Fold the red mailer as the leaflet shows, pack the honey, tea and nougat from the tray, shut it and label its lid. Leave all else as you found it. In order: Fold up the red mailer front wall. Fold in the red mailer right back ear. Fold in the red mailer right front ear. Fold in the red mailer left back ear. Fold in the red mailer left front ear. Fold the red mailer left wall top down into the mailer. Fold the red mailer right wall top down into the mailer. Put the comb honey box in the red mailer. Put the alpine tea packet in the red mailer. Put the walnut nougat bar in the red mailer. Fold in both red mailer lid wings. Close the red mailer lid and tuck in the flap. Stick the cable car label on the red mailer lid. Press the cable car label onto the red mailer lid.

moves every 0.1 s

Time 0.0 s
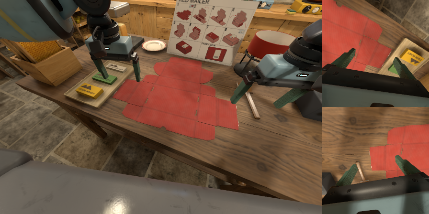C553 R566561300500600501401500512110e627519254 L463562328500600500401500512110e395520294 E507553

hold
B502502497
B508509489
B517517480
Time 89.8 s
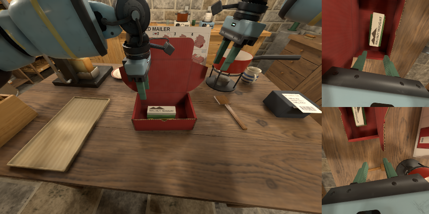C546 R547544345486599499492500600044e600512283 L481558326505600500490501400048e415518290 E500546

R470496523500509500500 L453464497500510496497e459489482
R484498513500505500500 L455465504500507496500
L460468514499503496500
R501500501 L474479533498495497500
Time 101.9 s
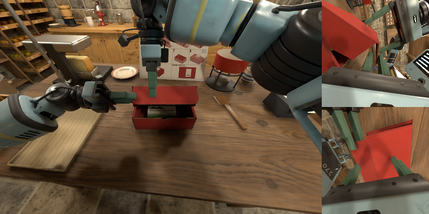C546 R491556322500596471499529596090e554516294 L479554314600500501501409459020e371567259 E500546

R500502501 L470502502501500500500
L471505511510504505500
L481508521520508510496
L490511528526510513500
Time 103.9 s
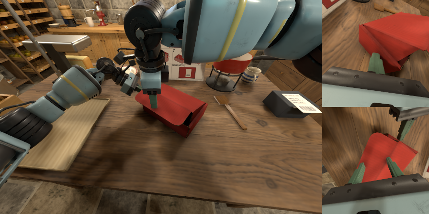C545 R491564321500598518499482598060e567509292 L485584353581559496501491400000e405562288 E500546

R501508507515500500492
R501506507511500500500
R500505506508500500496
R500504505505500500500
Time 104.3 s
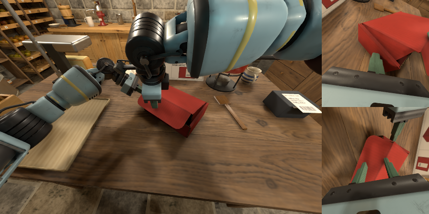C546 R491567323500594534499466594049e568508291 L485584353581559496501491400000e405562288 E500546

R501504504503500500500
R501506502503500500500
R501508499503500500500
R501509497504500500500
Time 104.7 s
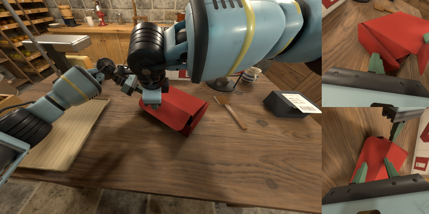C546 R491569324499592539499461592048e568508291 L485584353581559496501491400000e405562288 E500546

R501510496504500500504
R500509495494500500500
R500507493482500500514
R500507491475500500500
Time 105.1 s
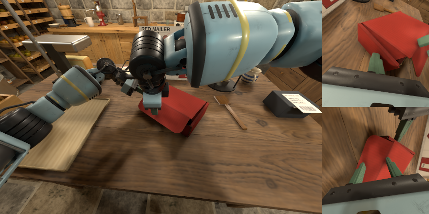C546 R491572322499594535499465594059e568511292 L485584353581559495501491400000e405563288 E500546

R500507489473500500517e494515506
R499507488475500500500e492516506
R499507490480500500508e492517506
R499507492485500500500e494513504
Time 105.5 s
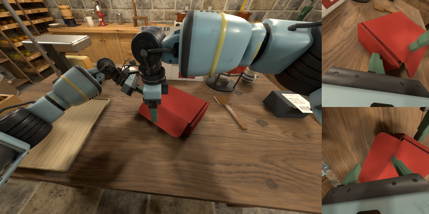C546 R492575317500600495499505600089e565518295 L485584353581559495501491400000e405563288 E500546

R500506495490500500500e496510503
R500508496493499500500
hold
R500510496496500499500
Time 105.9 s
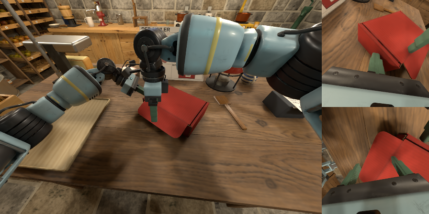C545 R491576317499599488499512599089e564520296 L485585353581559495501491400000e405563288 E500546

hold
hold
hold
R502501498498500500509 L489488502500500500513
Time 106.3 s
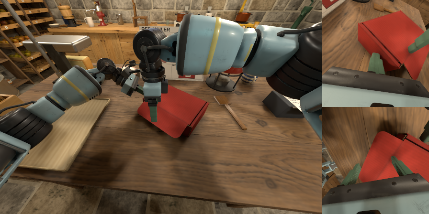C545 R491576317500599488499512599089e564520296 L485585353581559495501491400000e405563288 E500546

R504492500499500500518 L478475502498499500524
R504481501500501502500 L476470500490498500500
R504474501500501504521 L481473496480497500514
R506473502499501505500 L489477493474496501500
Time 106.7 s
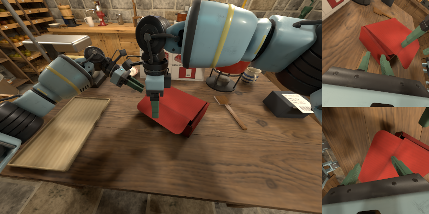C546 R493570317497599489500511599089e567517294 L477575353581558491503481402030e403556288 E500546

R507473506499501505500 L494482492471495501505
R507473508500501505500 L496484492470495501500
R507475510500501505500 L496484491469495501506
R509477512500500505500 L497483491470495501500
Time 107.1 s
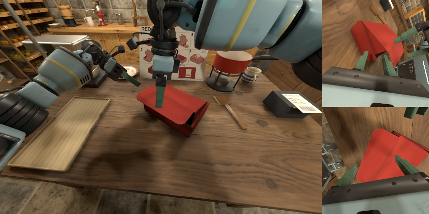C546 R496558319490599488500512599110e572514293 L474566349582550473510441420041e408552291 E500546

R511478513500500505500 L497483492470495501505
R512479513500501505500 L497483493470495501500
R512479511500501505500 L496482493470495501506
R509475500501501505500e511489494 L496482493470495501500
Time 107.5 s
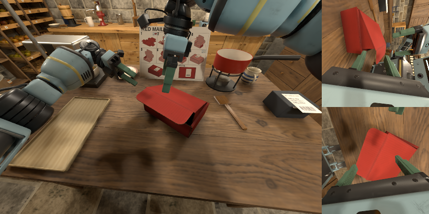C546 R501548326481597488500513599110e575512292 L472558345585532459516409461052e411551292 E500546

R505472488501500504500 L497482493470495501505
R502472481501500503500 L497482493470494501500
R500476481501500502500 L498482494471495501503
R500485488 L504487492476496500500
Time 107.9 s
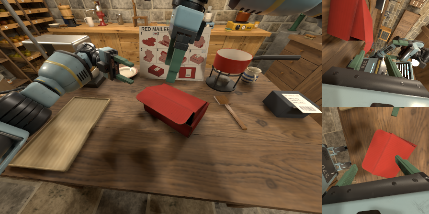C546 R503536319476597490500511599110e580507288 L471550342589513456518402506060e409553292 E500546

L511491490483497500500
L509496494491498500500
hold
L500501500
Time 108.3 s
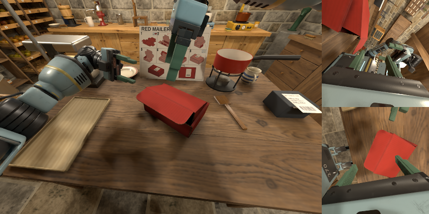C546 R503534318476597490500511599110e581506288 L474547340590506457517404522060e405556290 E500546

hold
L499502499501500499493
L498511495505500496500
L496521491509500493493
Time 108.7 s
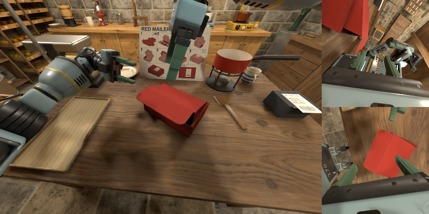C546 R503534318476597490500511599110e580506288 L474549339590505457514403519053e404558289 E500546

L495526489511500491500
L495527487512500490491e487520489
L497527486512500490500
L501525485510500491494
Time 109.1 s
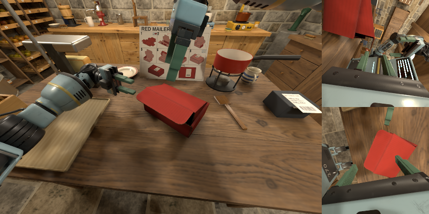C546 R503534318476597489500511599110e581506288 L472561333590500457501400501037e399567283 E500546

L511516486506500495500
L519506487503500498495
L523501487
L521500489500500500474
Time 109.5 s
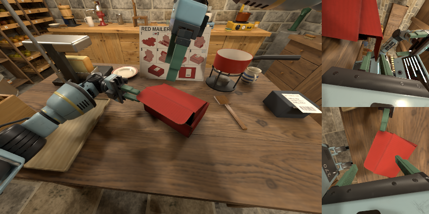C546 R503534318476597489500511599110e581506288 L478565328590498457496400495026e398572281 E500546

L513499494
hold
hold
L500501499500499500500
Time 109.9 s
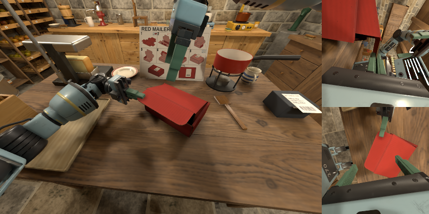C546 R503534318476597490500511599110e581506288 L482565326590498457496400495002e398573281 E500546

L499500493500495500500
L498500487499490500500
L497499484499487500500
L497498483500487499500
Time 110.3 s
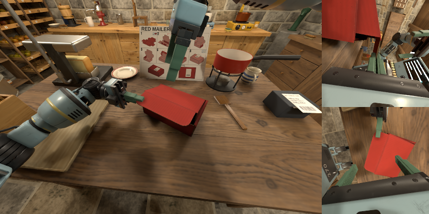C546 R503534318476597489500511599110e581506288 L482565321595499469497400494002e389575273 E500546

L498497483500488499500
L498498484499488500500
L499498484500488500500
L500498485500488499500
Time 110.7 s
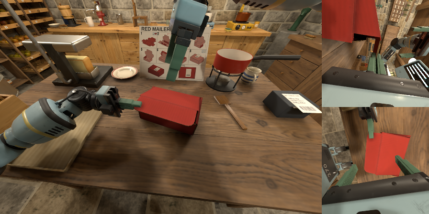C546 R503534318476597489500511599110e581506288 L482564314599499488498400494002e378576262 E500546

L500498485500488499500
L501498486500488500500
L501499487500487500500
L502499486500488499500
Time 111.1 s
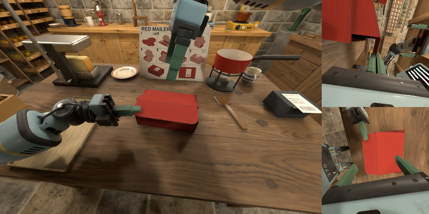C546 R503534318476597489500511599110e581506288 L482564308600499508499400493002e370574253 E500546

L502499487500488499500
L502498488499489500522
L501498492499494500500
hold
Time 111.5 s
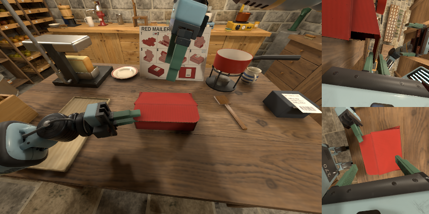C546 R503534318476597490500511599110e581506288 L483563303597499523501400494022e366569248 E500546

L500501501500500499500
L498501500
L484500496
L470500494501501500500
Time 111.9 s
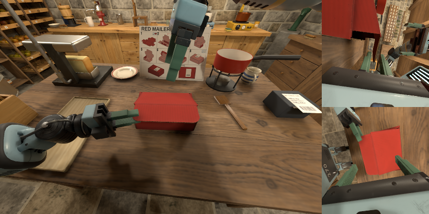C546 R503535318476597489500511599110e580506288 L480563302597498523500400494024e364570244 E500546

L464501497505502502500
L468502505510505505500
L479502517517509508500
L490503527524512511496e512505528
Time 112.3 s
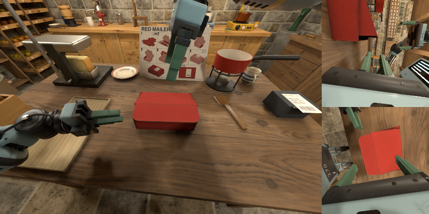C546 R503534318476597490500511599110e581506288 L468564303598502518505402483024e362569239 E500546

L494504532528514513500
L494504533528514514493
L494504534528514514500
L494504534528514514500
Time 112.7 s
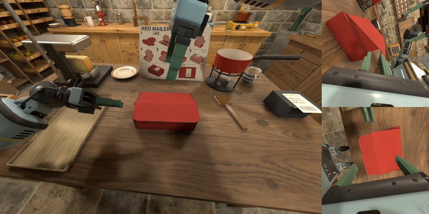C546 R503534318476597490500511599110e580506288 L464565319598520499515422439024e370571255 E500546

L493505534528514513500
L493505534528514513495
L493505534528513514500
L494505536528513514496
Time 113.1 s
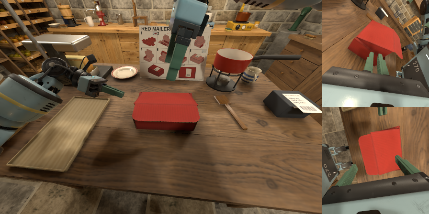C546 R503534318476597490500511599110e580506288 L461567333590542492511458410012e381567270 E500546

L498510541526513513500
R499503499 L505516545522511511494
R493514494502500496500 L518523544514506507500
R487527489505500492500 L530527537506502503500
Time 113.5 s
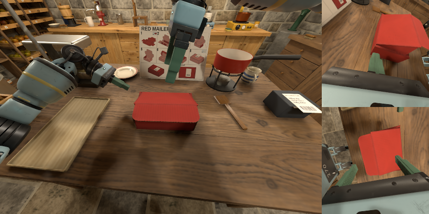C546 R502537317478597491500509600110e580506288 L463573352581558494500489401000e396561284 E500546

R482536484506500489500e485497502 L543525521
R481539483507500488500 L551520507501499500500
R482536484507499488500 L548514500
R485530487505499490500 L538510497
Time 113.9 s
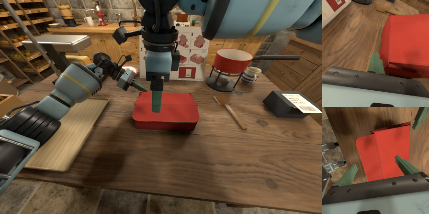C546 R494553310496600501500499600110e571505290 L482582358581559494500491400000e411564290 E500546

R491518493503500495500 L521505498
hold
R500500499 L501500500
hold
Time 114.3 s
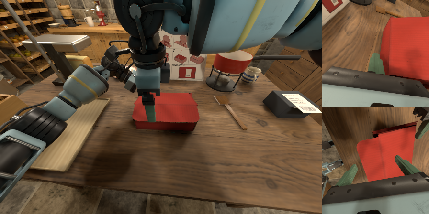C546 R491558308500600504500496600110e568506290 L488583357581559495500491400000e413565290 E500546

hold
hold
R502509498501502500500 L504500492500502500500
R504518497501503500500 L507500485500503500500
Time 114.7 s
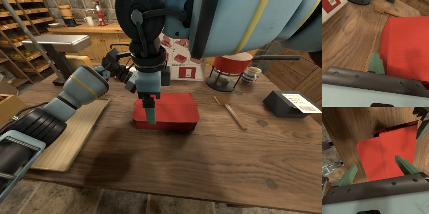C546 R492559307500600504501496600110e568506290 L488583356581558494499491400000e413565290 E500546

R504519499502502500500 L505500488
R502515502503501500500 L501500496500501500500
R500509505
R500504507502500500500
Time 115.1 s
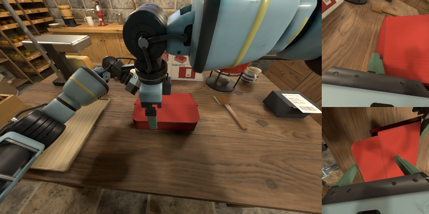C546 R492566308500600507503493600110e569508291 L490584353581559493497491400000e411566289 E500546

R500501508
R501501507503500499500
R501501507505500499500
R500500507506500500497
